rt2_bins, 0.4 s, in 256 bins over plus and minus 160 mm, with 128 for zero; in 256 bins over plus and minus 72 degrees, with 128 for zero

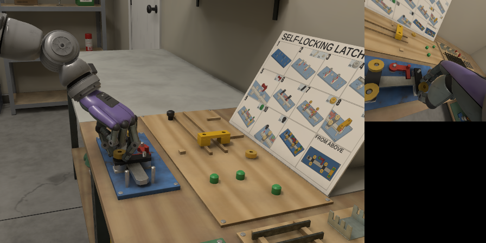R 356 501 47, -2 1 -100, 88 47 -1, 19, tips 15 31 121, 24 64 123, 6 65 123, -8 29 64, -17 31 57. Base. Camera 920 86 376, -64 68 -35, 72 69 3

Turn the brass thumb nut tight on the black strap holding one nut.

0 129 128 128 128 128 47 244 128 128 128 128 128 128 128 128 128 128 128 128 128 128 128 128 128 128
